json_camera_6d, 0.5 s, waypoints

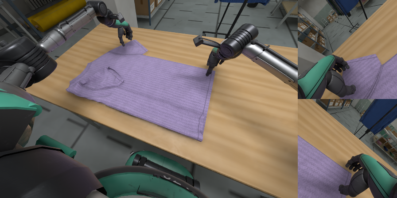R 285 -146 514, 8 52 85, 39 -80 46, 56, tips 15 11 124, 21 82 125, 4 82 125, -13 83 122, -28 85 109. L -133 -350 651, 8 50 86, -50 77 -40, 52, tips 15 -14 125, 21 -80 125, 4 -82 125, -12 -83 121, -28 -85 109. Base. Head 22 48. Camera 420, -7 -52 -85
{"right": {"position": [0.285, -0.146, 0.514], "rotation": [-0.920, -0.293, 0.261, 0.385, -0.802, 0.457], "gripper": 0.056, "thumb": [0.015, 0.011, 0.124], "index": [0.021, 0.082, 0.125], "middle": [0.004, 0.082, 0.125], "ring": [-0.013, 0.083, 0.122], "little": [-0.028, 0.085, 0.109]}, "left": {"position": [-0.133, -0.350, 0.651], "rotation": [0.860, 0.405, -0.311, -0.505, 0.767, -0.397], "gripper": 0.052, "thumb": [0.015, -0.014, 0.125], "index": [0.021, -0.080, 0.125], "middle": [0.004, -0.082, 0.125], "ring": [-0.012, -0.083, 0.121], "little": [-0.028, -0.085, 0.109]}, "base": [0.000, 0.000, 0.000], "head": [0.383, 0.836]}

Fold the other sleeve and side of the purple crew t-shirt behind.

{"right": {"position": [0.286, -0.137, 0.523], "rotation": [-0.920, -0.293, 0.260, 0.385, -0.802, 0.457], "gripper": 0.056, "thumb": [0.015, 0.011, 0.124], "index": [0.021, 0.083, 0.125], "middle": [0.004, 0.082, 0.125], "ring": [-0.013, 0.083, 0.122], "little": [-0.028, 0.085, 0.109]}, "left": {"position": [-0.103, -0.366, 0.680], "rotation": [0.817, 0.466, -0.340, -0.574, 0.721, -0.389], "gripper": 0.056, "thumb": [0.015, -0.011, 0.125], "index": [0.021, -0.082, 0.125], "middle": [0.004, -0.083, 0.125], "ring": [-0.012, -0.083, 0.121], "little": [-0.028, -0.085, 0.109]}, "base": [0.000, 0.000, 0.000], "head": [0.382, 0.835]}
